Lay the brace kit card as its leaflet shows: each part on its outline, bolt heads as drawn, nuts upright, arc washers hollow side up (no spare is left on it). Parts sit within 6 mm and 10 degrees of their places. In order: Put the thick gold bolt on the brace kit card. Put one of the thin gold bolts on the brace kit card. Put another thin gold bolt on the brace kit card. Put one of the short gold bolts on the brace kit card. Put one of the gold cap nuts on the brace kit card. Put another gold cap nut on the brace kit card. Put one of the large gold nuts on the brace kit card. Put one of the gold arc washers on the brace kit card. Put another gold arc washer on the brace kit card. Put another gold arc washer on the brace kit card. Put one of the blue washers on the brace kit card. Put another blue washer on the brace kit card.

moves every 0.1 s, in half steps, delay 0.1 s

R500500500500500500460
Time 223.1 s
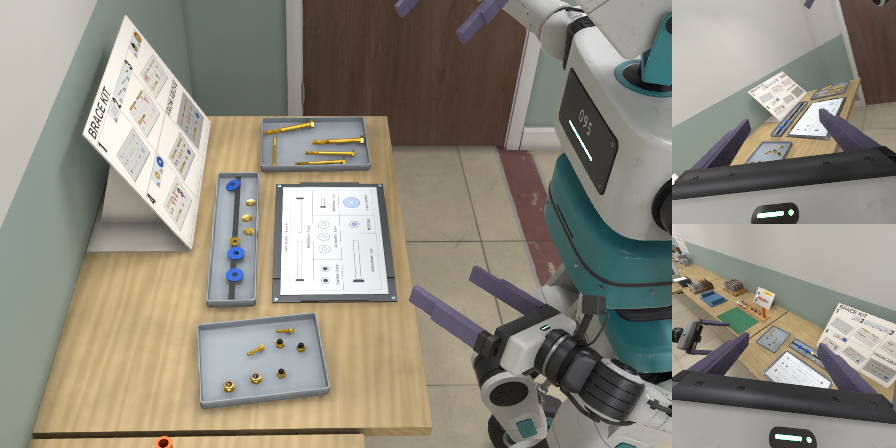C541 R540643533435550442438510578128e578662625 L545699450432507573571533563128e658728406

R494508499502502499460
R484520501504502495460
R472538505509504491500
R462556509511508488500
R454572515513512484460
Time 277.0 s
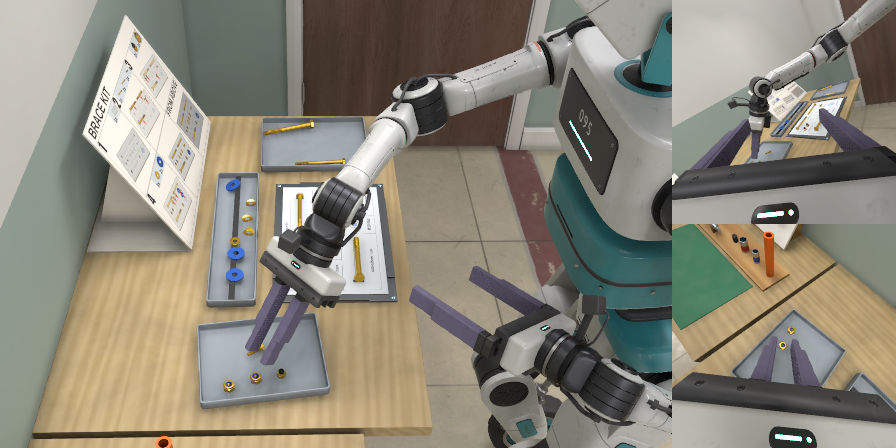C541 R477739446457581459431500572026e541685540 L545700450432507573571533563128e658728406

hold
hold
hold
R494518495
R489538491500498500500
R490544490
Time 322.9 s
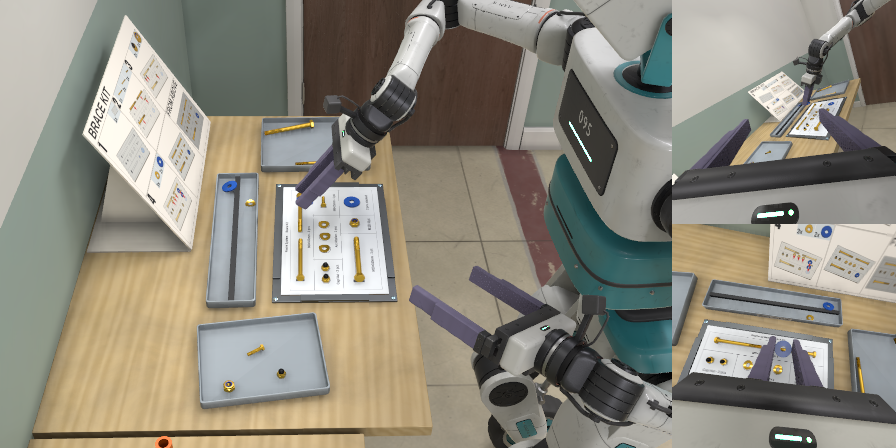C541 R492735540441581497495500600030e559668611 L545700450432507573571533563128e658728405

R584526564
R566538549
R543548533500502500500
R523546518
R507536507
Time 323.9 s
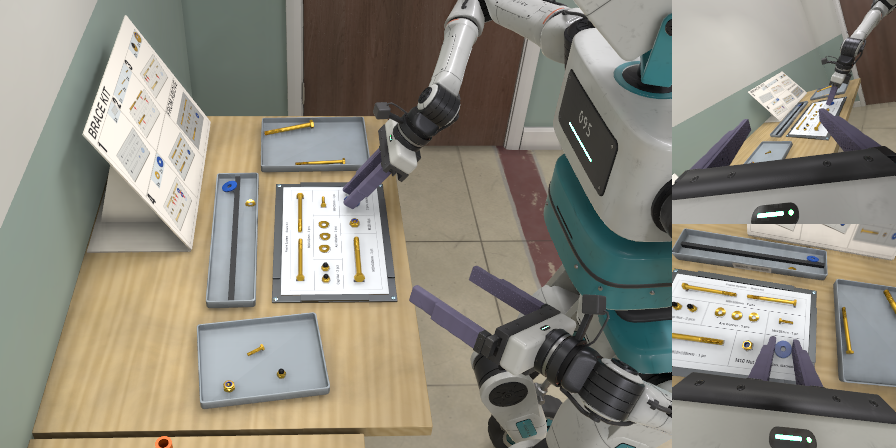C541 R513749555442581498496500600030e577673624 L545699450432507573571533563128e658728405

hold
R500502500500500500529
hold
hold
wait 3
R503492500
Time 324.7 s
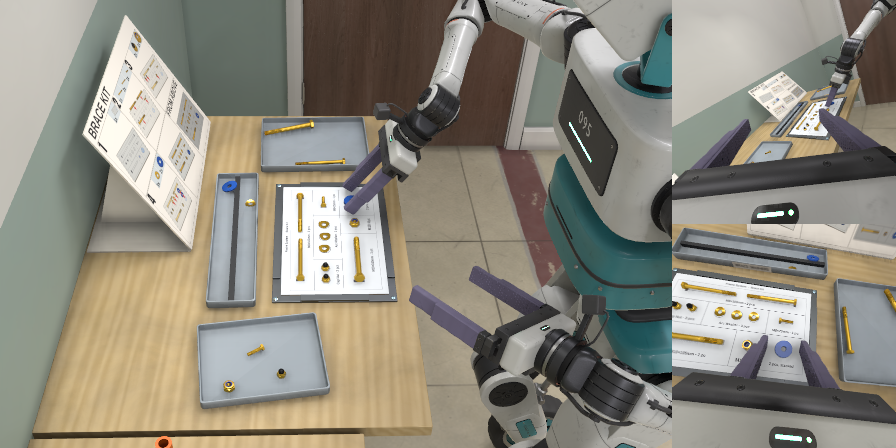C541 R513749555442581498496500600059e577673624 L545700450432507573571533563128e658728405

R506478501e506486505
R510458503e511476509
R510440508
R505428518
R493420532
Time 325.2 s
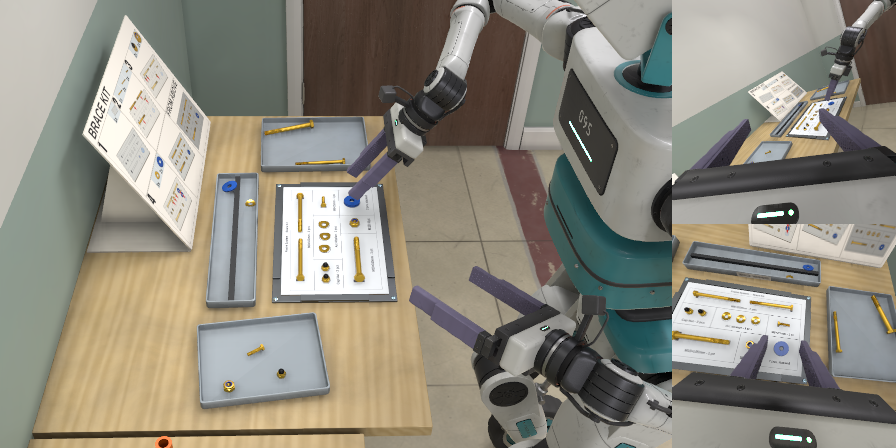C541 R515739556442581498496500600059e580669626 L545700450432507573571533563128e658728406

R480424548
R469434563
R462450568
R463464565
R470478558
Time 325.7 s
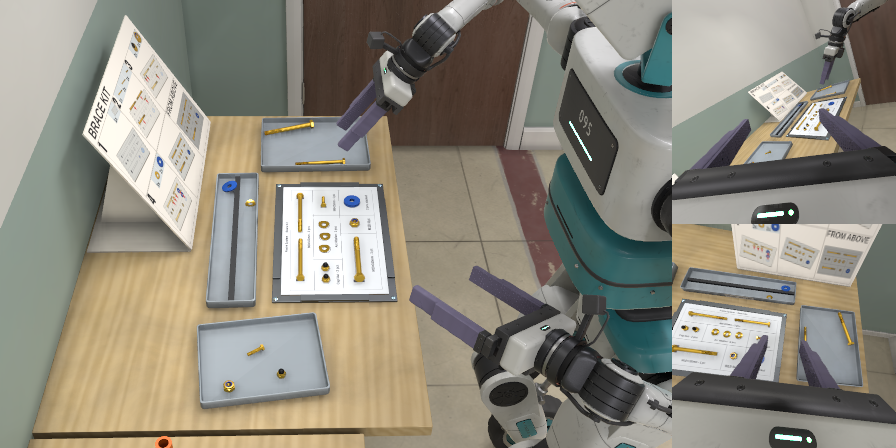C541 R508721571442581497496500600059e593664631 L545699450432507573571533563128e658728406

R479488544
R487496526
R495500511
R500500503
hold
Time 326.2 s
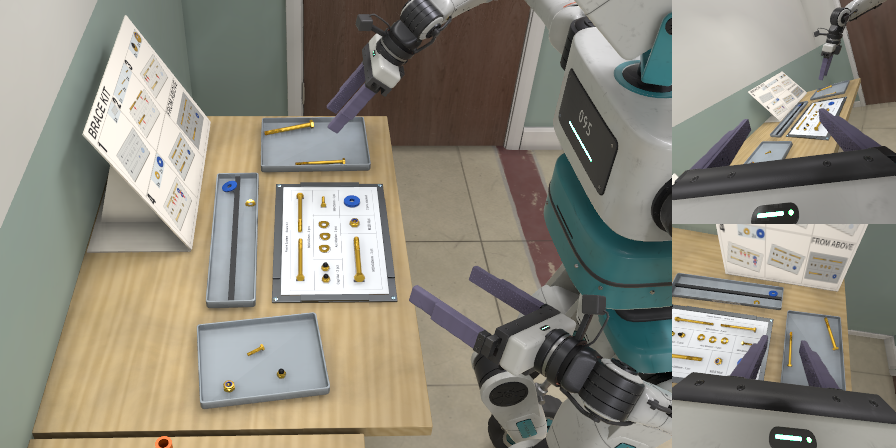C541 R504719580442581498496500600059e598664632 L545699450432507573571533563128e658728405

hold
hold
hold
hold
hold
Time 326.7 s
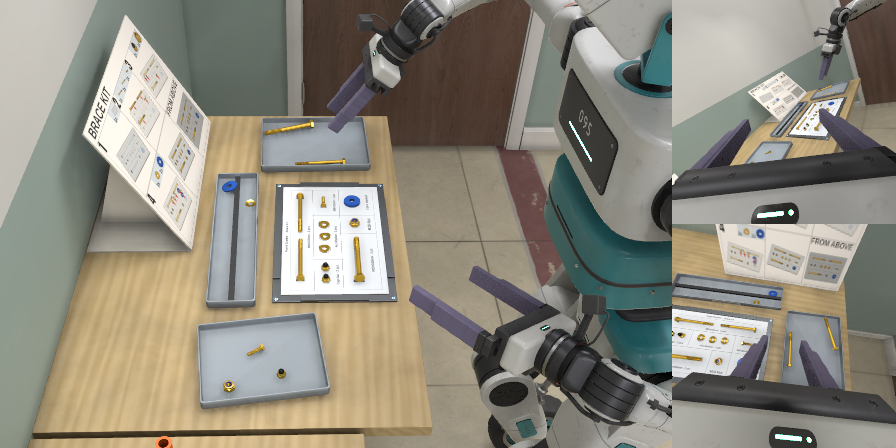C541 R504719580442581498496500600059e598664632 L545699450432507573571533563128e658728405

hold
hold
hold
hold
hold
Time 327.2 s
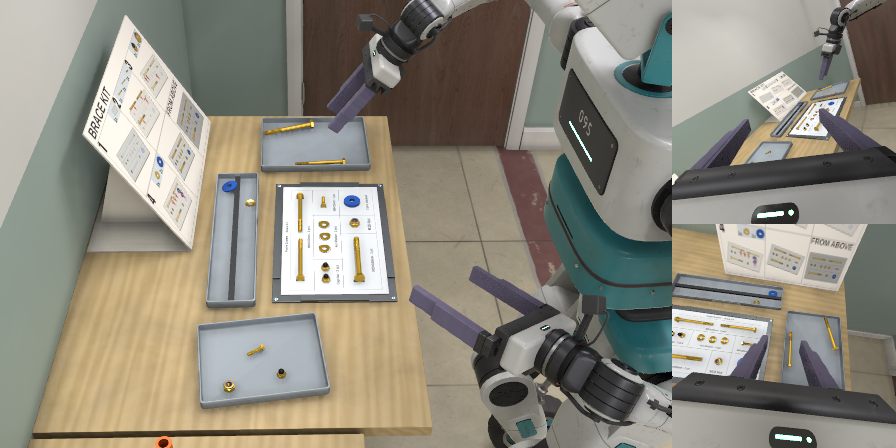C541 R504719580442581498496500600059e598664632 L545699450432507573571533563128e658728405

done
